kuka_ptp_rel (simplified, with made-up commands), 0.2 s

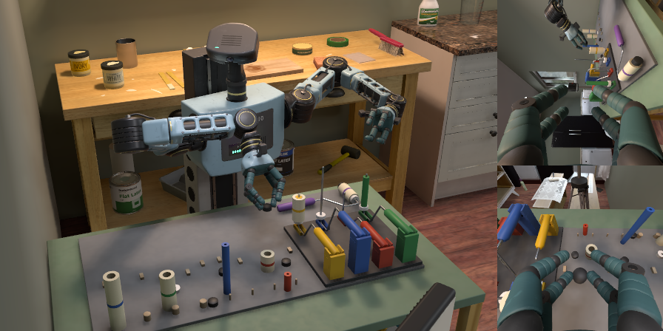R joints 129 51 -105 126 -110 85 -4, 506 -181 158, 73 -15 -66, -20 -98 0, 29, tips 18 -22 131, 19 23 131, -19 18 134, -19 -18 133. L joints 72 123 -79 124 10 59 81, 363 309 177, 49 -87 -1, -2 0 -100, 34, tips 18 26 131, 19 -25 130, -19 -25 131, -19 25 131. Torso joints 511. Base. Camera 1610 -910 950, -76 46 -46, 53 85 -1

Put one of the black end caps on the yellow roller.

R: PTP_REL {A1 0.52, A2 -4.36, A3 2.61, A4 -1.76, A5 3.05, A6 -2.69, A7 -2.65}
R: GRIP(28.6)
L: GRIP(35.2)
